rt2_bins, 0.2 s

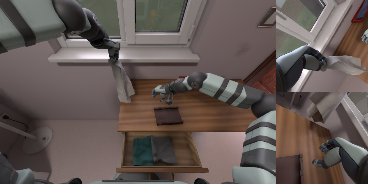R 523 -123 891, -1 1 -100, 70 71 0, 40, tips 12 13 104, 17 65 105, 3 66 105, -10 66 102. L 548 105 1143, 1 -1 -100, -97 25 -1, 0, tips 13 -39 102, 16 -50 105, 3 -48 104, -11 -45 102. Base. Head 0 50. Camera 132 -1 1420, 64 0 -77, 0 -100 0

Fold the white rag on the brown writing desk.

0 128 128 128 128 128 128 129 128 128 128 128 128 128 128 128 128 128 128 128 128 128 128 128 128 128 255 128 128 128 128 128 128 128 128 128 128 128 128 128 128 128 128 128
